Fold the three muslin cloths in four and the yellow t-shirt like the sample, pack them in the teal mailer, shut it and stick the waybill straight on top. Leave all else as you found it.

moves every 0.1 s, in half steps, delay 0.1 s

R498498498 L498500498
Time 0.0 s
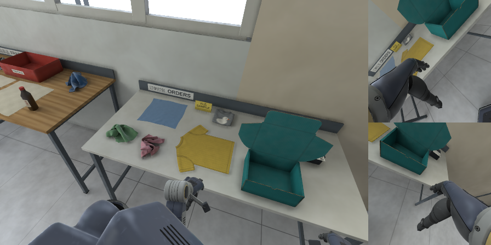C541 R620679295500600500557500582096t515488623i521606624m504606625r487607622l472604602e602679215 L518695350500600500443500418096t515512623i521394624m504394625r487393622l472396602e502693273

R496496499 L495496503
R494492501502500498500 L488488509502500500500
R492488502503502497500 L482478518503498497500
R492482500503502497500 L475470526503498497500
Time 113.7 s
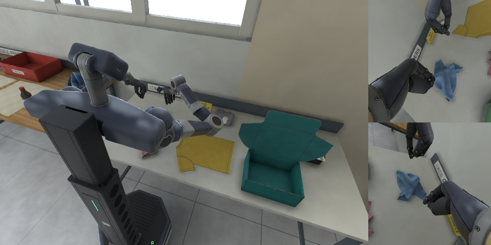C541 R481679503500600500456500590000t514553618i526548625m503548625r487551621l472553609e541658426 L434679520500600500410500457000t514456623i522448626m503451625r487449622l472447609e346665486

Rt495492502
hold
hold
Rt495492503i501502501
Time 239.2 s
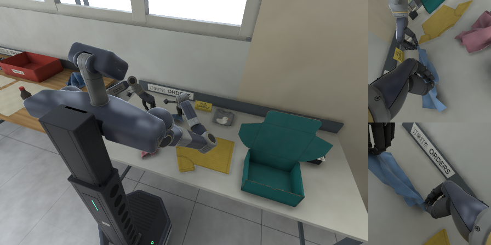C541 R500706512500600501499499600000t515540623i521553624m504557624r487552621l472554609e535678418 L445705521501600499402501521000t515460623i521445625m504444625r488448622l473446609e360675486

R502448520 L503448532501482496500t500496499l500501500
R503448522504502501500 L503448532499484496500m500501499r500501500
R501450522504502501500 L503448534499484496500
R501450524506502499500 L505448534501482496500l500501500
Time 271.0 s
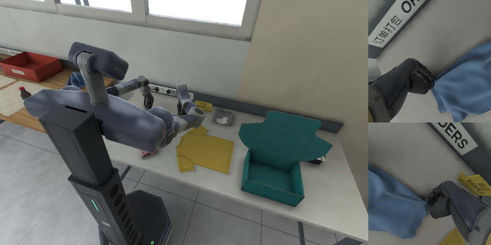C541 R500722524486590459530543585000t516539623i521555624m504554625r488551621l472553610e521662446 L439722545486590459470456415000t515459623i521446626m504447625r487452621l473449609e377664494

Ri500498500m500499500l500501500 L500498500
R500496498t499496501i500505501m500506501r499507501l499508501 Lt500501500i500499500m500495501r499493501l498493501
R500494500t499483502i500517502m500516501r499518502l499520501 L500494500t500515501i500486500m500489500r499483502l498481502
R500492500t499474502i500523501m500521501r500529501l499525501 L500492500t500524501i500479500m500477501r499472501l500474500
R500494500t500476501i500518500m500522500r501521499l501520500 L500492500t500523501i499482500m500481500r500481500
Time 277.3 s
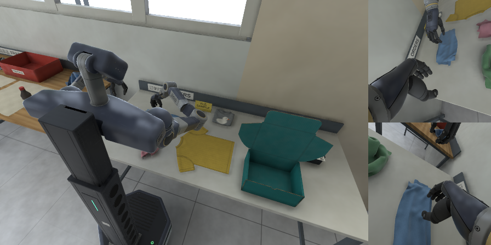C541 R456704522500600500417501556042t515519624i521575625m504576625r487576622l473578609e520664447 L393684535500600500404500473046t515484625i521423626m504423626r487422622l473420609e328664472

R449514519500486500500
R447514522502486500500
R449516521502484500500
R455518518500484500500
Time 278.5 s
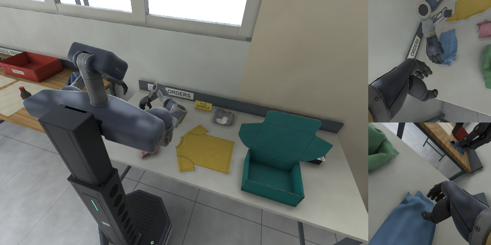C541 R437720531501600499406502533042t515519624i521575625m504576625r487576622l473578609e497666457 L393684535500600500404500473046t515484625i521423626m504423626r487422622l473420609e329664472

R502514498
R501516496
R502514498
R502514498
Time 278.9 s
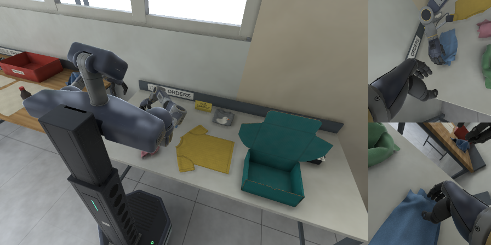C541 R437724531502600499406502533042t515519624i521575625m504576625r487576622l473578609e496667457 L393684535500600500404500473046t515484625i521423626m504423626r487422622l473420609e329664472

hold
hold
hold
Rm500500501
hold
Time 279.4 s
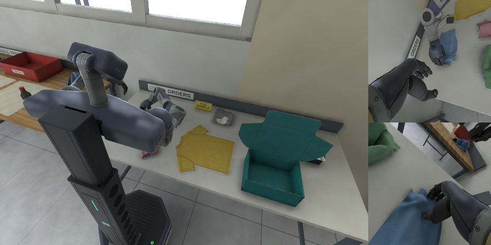C541 R437725531501600500406501533042t515518624i521575625m504575625r487576622l473578609e495667457 L393684535500600500404500473046t515484625i521423626m504423626r487422622l473420609e329664472

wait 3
Rt500508500i500492500m500492500r500491500l500491500
Rt500502500i500499500m500499500r500494500l500494500
Rt500506500i500497500m500499500r500494500l500494500
Rt501509498i500496499m500498499r500496500l500496500
hold
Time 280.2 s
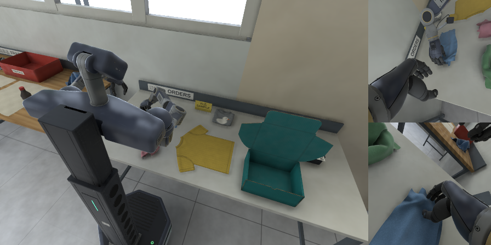C541 R437725531501600500406501533032t515524624i521571625m504572625r487569622l472570609e495667457 L393684535500600500404500473046t515484625i521423626m504423626r487422622l473420609e329664472

hold
Rt500504500i500498500r500498500l500498500
Ri500498500m500499500 L503498497
Rr500498500
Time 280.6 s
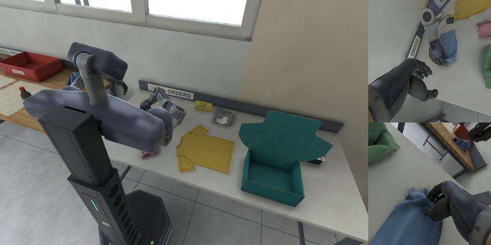C541 R436726531501600500406501533022t516531623i521567624m504569624r487565622l472567609e495667457 L393684535500600500404500473046t515484625i521423626m504423626r487422622l473420609e329664472

Rt500502499i500497500m500498500r500498500l500498500
Rt500503499m500497500r500498500l500498500
Ri500498500r500498500l500498500
hold
Ri500499500l500498500
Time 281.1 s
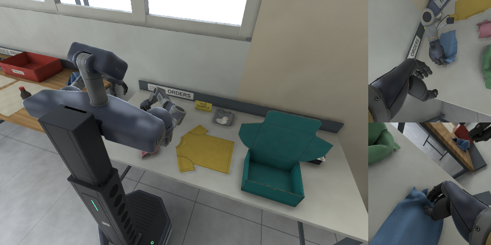C541 R436726531501600500406501533017t516534622i521564624m504566624r487563622l472565609e495667457 L393684535500600500404500473046t515484625i521423626m504423626r487422622l473420609e329664472

Rt500501500i500499500m500499500r500499500
hold
Rt500502500i500499500r500499500
Ri500499500m500499500r500499500
Rl500499500
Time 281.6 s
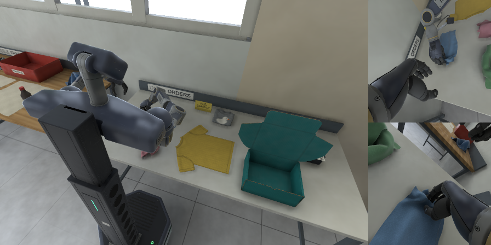C541 R436726531501600500406501533014t516535622i521563624m504565624r487562622l472563609e495667457 L393684535500600500404500473046t515484625i521423626m504423626r487422622l473420609e329664472

Ri500499500m500498500r500499500
Rt499501500i500499500r500499500
Rl500499500
Rt500502500i500499500r500499500
Rr500499500
Ri500499500m500499500
Ri500499500r500499500l500499500
Ri500499500m500499500r500499500
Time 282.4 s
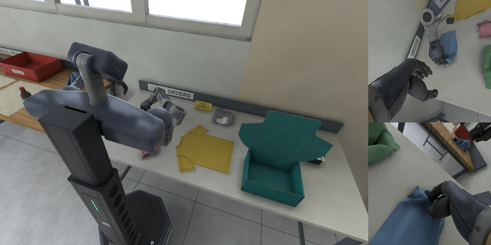C541 R437726531501600500406501533010t516537622i521560624m504563624r487560622l472562609e495667457 L393684535500600500404500473046t515484625i521423626m504423626r487422622l473420609e329664472

Rt500501499i500499500
Rm500499500r500499500l501499500
Rt500501500
hold
hold
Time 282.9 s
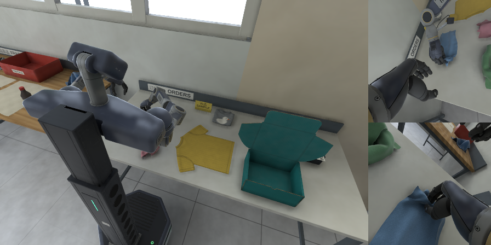C541 R437726531501600500406501533008t516538622i521559624m504561624r487558622l473560609e495667457 L393684535500600500404500473046t515484625i521423626m504423626r487422622l473420609e329664472

Rt500501500i500499500
Rr500499500
Rm500499501l500499500
R503496495
R505490495t500501500
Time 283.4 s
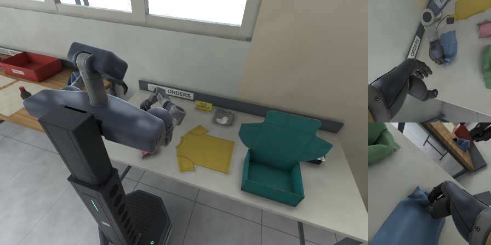C541 R437726531501600500406501533007t516538622i520559624m504561624r487558622l473560609e495667457 L393684535500600500404500473046t515484625i521423626m504423626r487422622l473420609e329664472

R505482497500500502500i500499500m500499500r500499500
R505474495501500504500t500502500l500499500
R509470494501500504500r500499500
R511468494503500503500i500499500m500499500r500499500l500499500
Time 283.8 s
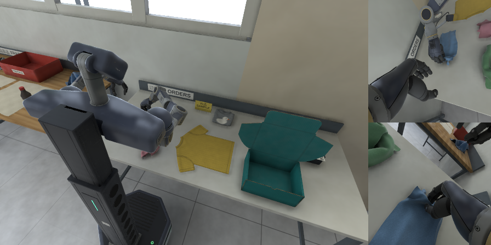C541 R438722531500600500406500533004t516540622i520558624m504560625r487557622l473559609e499667456 L393684535500600500404500473046t515484625i521423626m504423626r487422622l473420609e329664472

R511468494503500505500r500499500l500499500
R515470493501500506500t500501500i500498500m500499500r500499500
R517472492501500506500m500499500r500499500l500499500
R517474492501500506500t500502500r500499500
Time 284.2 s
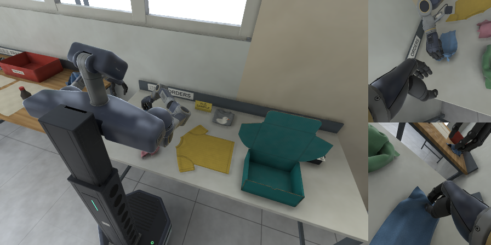C541 R440716530497600501406496533003t516540622i520557624m504559625r487556622l473558609e502667455 L393684535500600500404500473046t515484625i521423626m504423626r487422622l473420609e329664472

R516476490501500506500i500498500m500498500r500499500l500499500e521494493
R514480491501500506500t500503499r500499500l500499500
R511484495r500498500l500498500
R507490496i500498499m500498499
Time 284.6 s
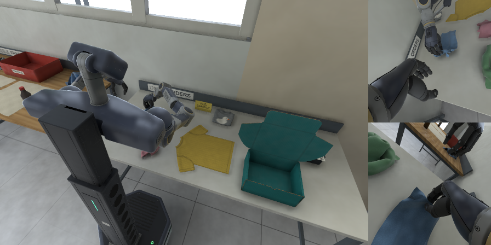C541 R443711529492600503406492533001t516541623i521556624m504558625r487555622l473556609e508666453 L393684535500600500404500473046t515484625i521423626m504423626r487422622l473420609e329664472

hold
Rt500503499
Rm500499500
hold
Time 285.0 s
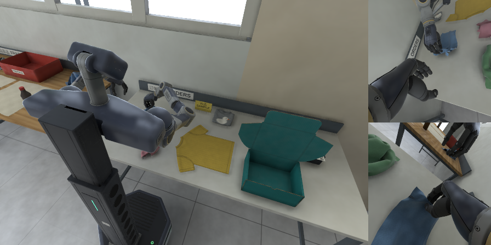C541 R444710529492600503406492533001t516541622i521556624m504557625r487553622l473555609e508666453 L393684535500600500404500473046t515484625i521423626m504423626r487422622l473420609e329664472

hold
hold
hold
hold
R507496494503500503500
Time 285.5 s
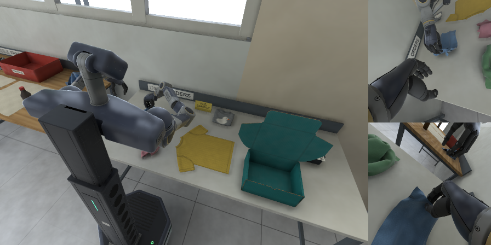C541 R444710529492600502406492533001t516541623i521556624m504557625r487553622l473555609e508666453 L393684535500600500404500473046t515484625i521423626m504423626r487422622l473420609e329664472

R513492493503500505500
R519490492504500507500
R524490489503500512500
R530490487503500514500
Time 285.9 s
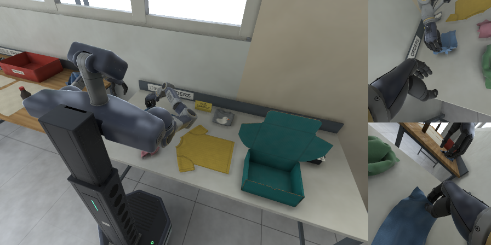C541 R446709528488599505407487533001t516541622i521556624m504557625r487553622l473555609e510668451 L393684535500600500404500473046t515484625i521423626m504423626r487422622l473420609e329664472

R536490486505500515500
R536494486505500515500
R536496486505500515500
R534496486505500515500
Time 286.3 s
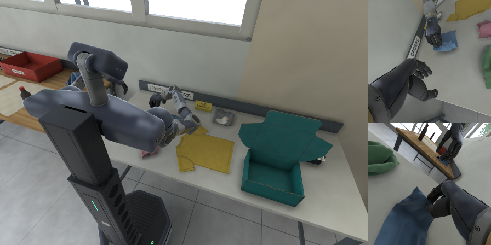C541 R453707525476597508409475532001t516541622i521556624m504557625r487553622l473555609e516673445 L393684535500600500404500473046t515484625i521423626m504423626r487422622l473420609e329664472

R534500486505500515500
R534504486506500517500e515520474
R536508486506500519500
R536510486506500519500
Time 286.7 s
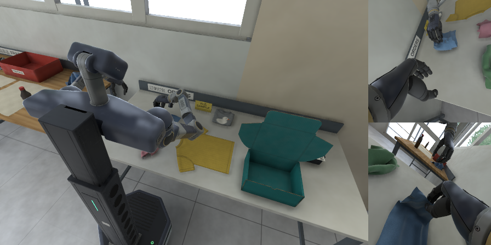C541 R460707523465593513413462531001t516541622i521556624m504557625r487553622l473555609e519678438 L393684535500600500404500473046t515484625i521423626m504423626r487422622l473420609e329664472

R534512486506498517500
R534516486506500517500
R532518487506500519500
R530518487506500519500
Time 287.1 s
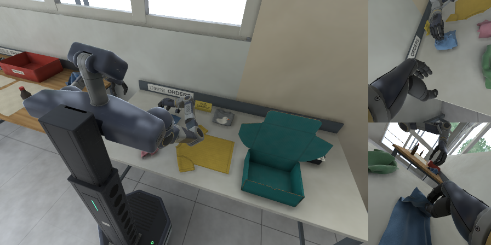C541 R468711520450585518420447528000t516541622i521556624m504557625r487553622l473555609e520685431 L393684535500600500404500473046t515484625i521423626m504423626r487422622l473420609e329664472

R528518490506500517500
R528522490506500517500
R526524490506500517500
R523524491505498515500
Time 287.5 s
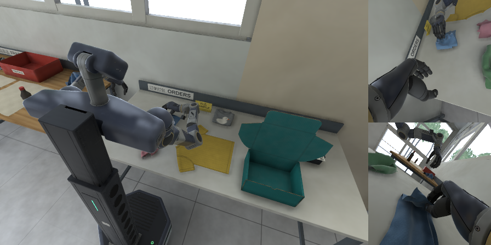C541 R474715519439577522428436525000t516541622i521556624m504557625r487553622l473555609e518689429 L393684535500600500404500473046t515484625i521423626m504423626r487422622l473420609e329664472

R519520492505498513500
R513514493502500510500
R509512494501500506500
hold
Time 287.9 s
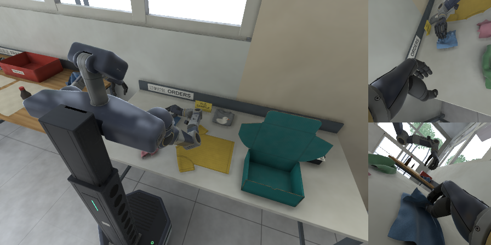C541 R476719518433571523433429523000t516541622i521556624m504557625r487553622l473555609e516689429 L393684535500600500404500473046t515484625i521423626m504423626r487422622l473420609e329664472

hold
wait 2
R502498498
R507500496
R513500493
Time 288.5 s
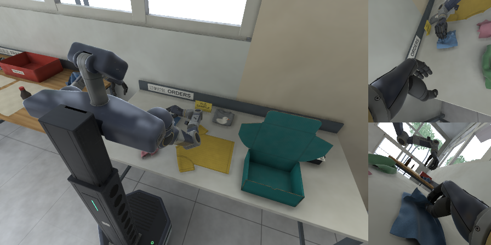C541 R477719518433571523433429523000t516541622i521556624m504557625r487553622l473555609e516689430 L393684535500600500404500473046t515484625i521423626m504423626r487422622l473420609e329664472

R515500493
R513500493
R509500494
hold
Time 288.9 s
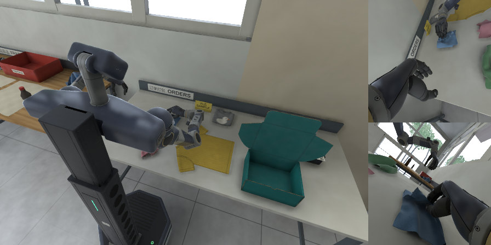C541 R480720517433571523433429523001t516541622i521556624m504557625r487553622l473555609e517689429 L393684535500600500404500473046t515484625i521423626m504423626r487422622l473420609e329664472

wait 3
Rt499500500i500499500m500501500r500502500l500502500
Rt499492501i500506501m500507500r500509500l499508501
Rt499484502i500513501m500512500r500515500l499513501
Rt499483502i500514501m500513501r500512500l499515500
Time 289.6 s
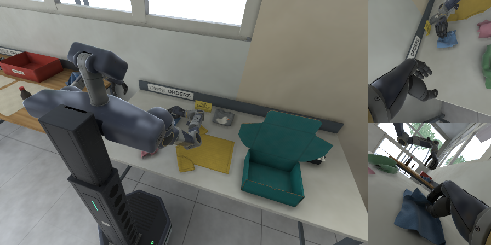C541 R480720517433571523433429523007t515538623i521559625m504560625r487558622l472560610e517689429 L393684535500600500404500473046t515484625i521423626m504423626r487422622l473420609e329664472

Rr500509500l501510499
Rt500494500m500504500r500506500l501507499
hold
hold
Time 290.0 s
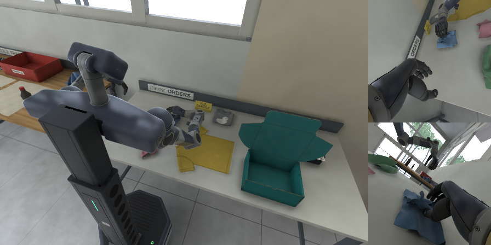C541 R480720517433571523433429523033t515523624i521571625m504571625r487570622l472573609e517689429 L393684535500600500404500473046t515484625i521423626m504423626r487422622l473420609e329664472

hold
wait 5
R503498495
R509498494
R519496492
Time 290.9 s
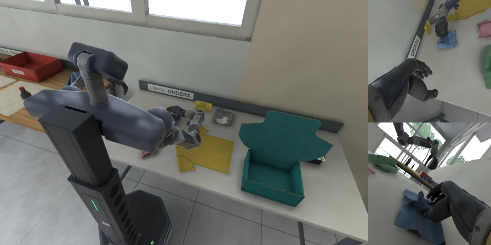C541 R480720516433571523433429523034t515523624i521571626m504571625r487572622l472574609e517689429 L393684535500600500404500473046t515484625i521423626m504423626r487422622l473420609e329664472

R526494490
R532494487
R535492484e517490494
R539490481e521488493
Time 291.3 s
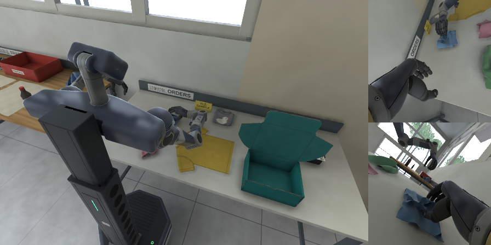C541 R485719515433571523433429523034t515523624i521571626m504571625r487572622l472574609e519688428 L393684535500600500404500473046t515484625i521423626m504423626r487422622l473420609e329664472

R541486483
R537484484
R532482485500502498500
R526478486496504493500
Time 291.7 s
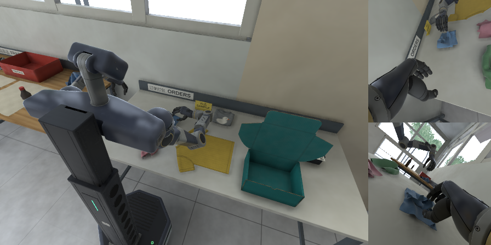C541 R495716511434571523433430523034t515523624i521571626m504571625r487572622l472574609e524686425 L393684535500600500404500473046t515484625i521423626m504423626r487422622l473420609e329664472

R521472485493508485500
R517464484492512481500
R515460482491512479500
R512456481491512479500
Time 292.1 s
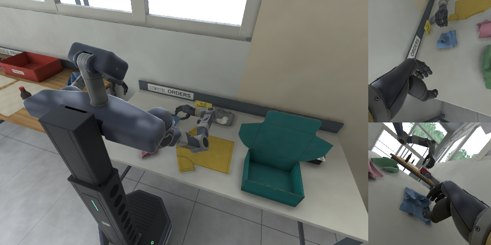C541 R499711509442578524428437530034t515523624i521571626m504571625r487572622l472574609e527687419 L393684535500600500404500473046t515484625i521423626m504423626r487422622l473420609e329664472

R508454482491512479500e527486474
R505456485489512480500
R501458487489512480500 L500500498
R497460488490514484500
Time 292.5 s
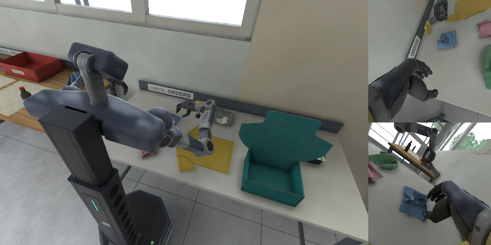C541 R502701505460589522422454543034t515523624i521571626m504571625r487572622l472574609e533684412 L393684535500600500404500473046t515484625i521423626m504423626r487422622l473420609e329664472

R494462489491518486500
R493464487491520488500
R493464487491520488500
R494466489489520488500
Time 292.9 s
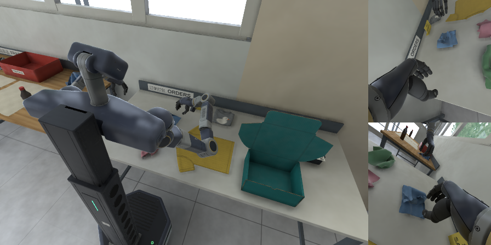C541 R501693503473594520425466556034t515523624i521571626m504571625r487572622l472574609e537681409 L393684535500600500404500473046t515484625i521423626m504423626r487422622l473420609e329664472

R494468489489522488500e522472497
R495470489492520490500
R495472489492518490500
R496478491494514491500
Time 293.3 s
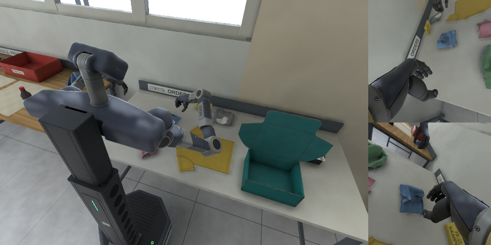C541 R500687501483597516431476568034t515523624i521571626m504571625r487572622l472574609e540677408 L393684535500600500404500473046t515484625i521423626m504423626r487422622l473420609e329665472

R497486495497510495500
R499492496497506497500
hold
hold
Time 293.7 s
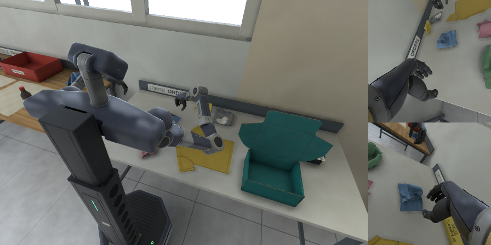C541 R500684500489598514436482575034t515523624i521571626m504571625r487572622l472574609e542674409 L393684535500600500404500473046t515484625i521423626m504423626r487422622l473420609e329665472

R498498498t500499500i500501500m500501500r500501500
R493500504500502500500t500492500i500508500m500508500r500508500l500507500
R484500510498504498500
R473502518495506497500l500507500
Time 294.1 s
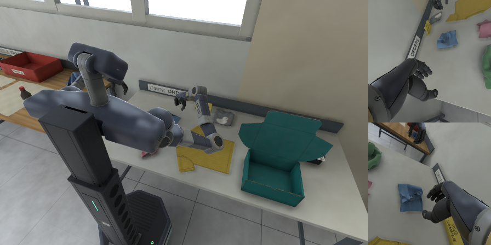C541 R499684501489599513437483576041t515519624i521575626m504575625r487576622l472577609e542673410 L393684535500600500404500473046t515484625i521423626m504423626r487422622l473420609e329665472

R465506526493508495500
R456510532492512493500e492478547
R452512535492514493500e488476550
R452516533492514493500e482480551
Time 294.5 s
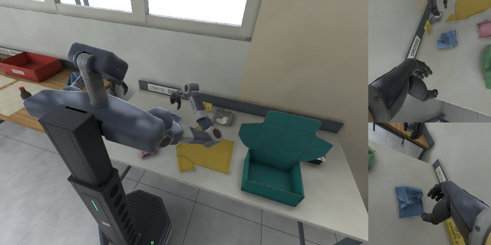C541 R490686508495600507443491582050t515515624i521579626m504579625r487579622l472582609e540669420 L393684535500600500404500473046t515484625i521423626m504423626r487422622l473420609e329664472

R453518531492512493500e479484552
R455520528492512493500e476484550
R455520526493512495500
R454524524495508497500
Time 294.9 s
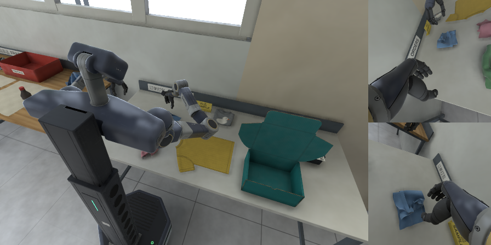C541 R480691515499600501451499587050t515515624i521579626m504579625r487579622l472582609e535665431 L393684535500600500404500473046t515484625i521423626m504423626r487422622l473420609e329664472

R454528522
R453534520
R455538520
R459540519
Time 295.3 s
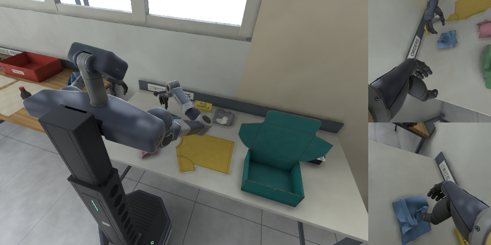C541 R471697520500600500452500588050t515515624i521579626m504579625r487579622l472582609e530666436 L393684535500600500404500473046t515484625i521423626m504423626r487422622l473420609e329664472

R463544516e475510518
R472548510
R481550506
R490554502
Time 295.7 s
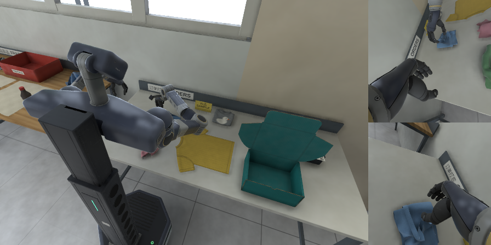C541 R463709524500600500452500588050t515515624i521579626m504579625r487579622l472582609e523671440 L393684535500600500404500473046t515484625i521423626m504423626r487422622l473420609e329664472

R496554499
R511544494
R524530489
R528516488
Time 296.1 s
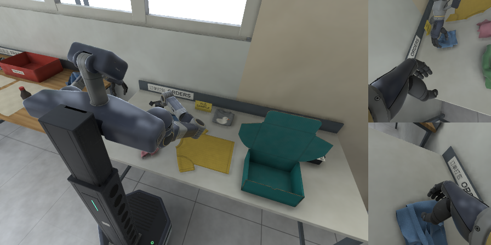C541 R465719523500600500452500588050t515515624i521579626m504579625r487579622l472582609e523676437 L393684535500600500404500473046t515484625i521423626m504423626r487422622l473420609e329664472

R526510488e513502485
R521504491
R519500492
R523500491
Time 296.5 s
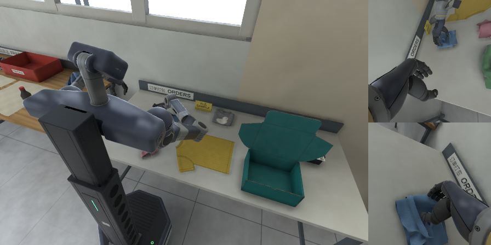C541 R469721521500600500452500588050t515515624i521579626m504579625r487579622l472582609e525676434 L393684535500600500404500473046t515484625i521423626m504423626r487422622l473420609e329664472

R530500487
R535500484
R541500483
R544502484
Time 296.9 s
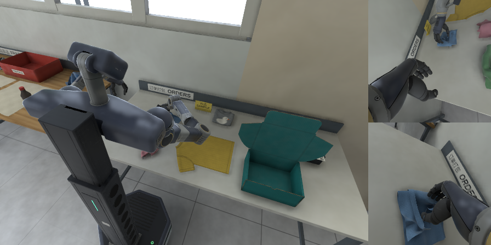C541 R477721519500600500452500588050t515515624i521579626m504579625r487579622l472582609e529678429 L393684535500600500404500473046t515484625i521423626m504423626r487422622l473420609e329664472

R542500485
R542500485e518498478
R541500483e518498478
R541500483e515500476
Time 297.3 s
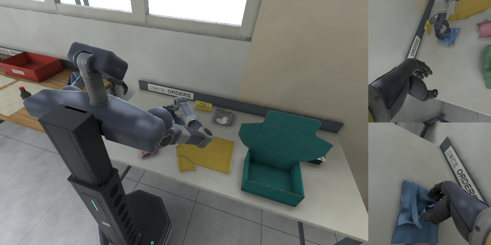C541 R486721515500600500452500588050t515515624i521579626m504579625r487579622l472582609e532678423 L393684535500600500404500473046t515484625i521423626m504423626r487422622l473420609e329664472

R542502485
R538502486
R532500487
R524500489
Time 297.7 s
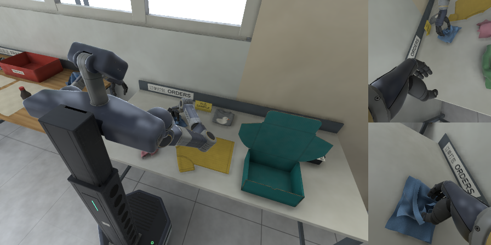C541 R494722513500600500452500588050t515515624i521579626m504579625r487579622l472582609e535679418 L393684535500600500404500473046t515484625i521423626m504423626r487422622l473420609e329664472

R517500492
hold
R503498497
hold
